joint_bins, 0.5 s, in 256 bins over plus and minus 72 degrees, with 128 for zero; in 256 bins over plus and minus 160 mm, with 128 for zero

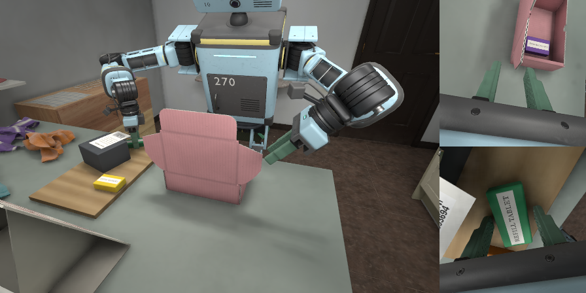R joints 89 69 -80 119 77 -84 108, 406 -337 880, 0 0 -100, -85 -53 0, 58. L joints 95 32 -48 61 100 -94 -65, 620 202 1041, -3 -67 -74, -100 4 1, 34. Torso joints 443. Base. Camera 1070 211 1305, -83 -25 -49, -28 96 -1

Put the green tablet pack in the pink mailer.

128 128 128 128 128 128 128 113 128 128 128 128 128 128 128 78 128 128 128 128
